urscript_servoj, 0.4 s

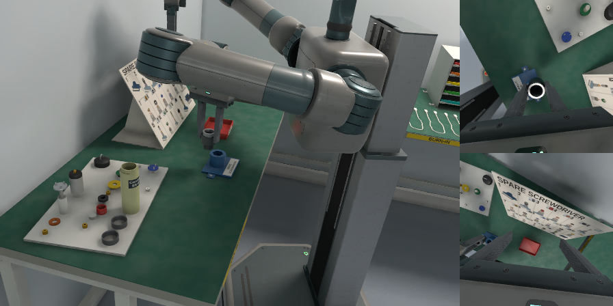R joints 117 60 -90 109 -69 107 -127, 507 -363 326, 0 0 -100, 0 -100 0, 128. L joints 103 5 -100 124 -85 76 -4, 375 -65 118, 1 0 -100, 85 -52 1, 45. Torso joints 611. Camera 440 1066 701, -10 -87 -49, -99 7 8
servoj([2.0373, 1.0478, -1.5636, 1.9092, -1.2045, 1.8754, -2.2220]) # right
rq_move(0) # right
servoj([1.7972, 0.0812, -1.7390, 2.1627, -1.4755, 1.3290, -0.0650]) # left
rq_move(166) # left
set_torso([0.611])

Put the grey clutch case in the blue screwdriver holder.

servoj([2.0374, 1.0464, -1.5635, 1.9094, -1.2046, 1.8748, -2.2206]) # right
servoj([1.7722, 0.0084, -1.7595, 2.2054, -1.5231, 1.3064, 0.0856]) # left
rq_move(182) # left
